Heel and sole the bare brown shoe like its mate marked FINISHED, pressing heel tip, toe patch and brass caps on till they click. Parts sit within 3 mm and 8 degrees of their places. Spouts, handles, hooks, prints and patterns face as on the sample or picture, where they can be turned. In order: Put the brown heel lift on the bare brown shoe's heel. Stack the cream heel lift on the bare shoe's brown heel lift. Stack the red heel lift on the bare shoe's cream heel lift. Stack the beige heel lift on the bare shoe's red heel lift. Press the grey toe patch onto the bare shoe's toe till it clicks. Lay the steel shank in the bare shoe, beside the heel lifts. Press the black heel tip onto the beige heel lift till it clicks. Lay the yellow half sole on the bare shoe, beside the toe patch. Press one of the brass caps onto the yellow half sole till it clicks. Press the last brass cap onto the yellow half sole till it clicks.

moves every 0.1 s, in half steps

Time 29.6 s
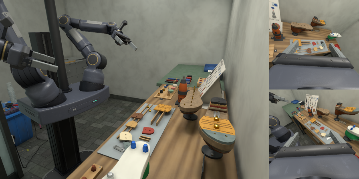C519 R430525394578541548548511413110e357460426 L493518498552546428435466432110e386482545

hold
R500494500 L500494500
R500480500e499482502 L500480500e500482500
R500462500e500464500 L500464500e500464500
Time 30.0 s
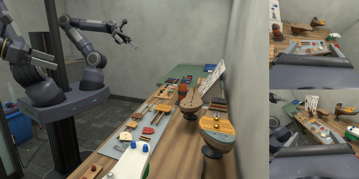C519 R430522394578541548548511413110e357459427 L493515498552546428435467432110e385481545

R502452501e500454500 L502452501e500454500
R502452501e499458502 L502452501e501456498
R500456500e500458500 L500456500e500458500
R499472502e502460494 L499472502e501462503
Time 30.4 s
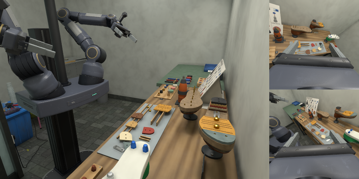C519 R430512394578541548548511413110e357449427 L493506498552546428435466432110e385472545

hold
hold
hold
hold
hold
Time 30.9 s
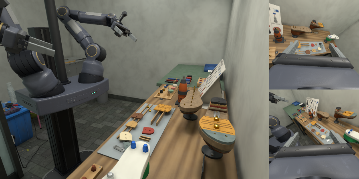C519 R430512394578541548548511413110e357447426 L493505498552546428435466432110e386469545

B501503502
B504512511
B508527525
B512541537
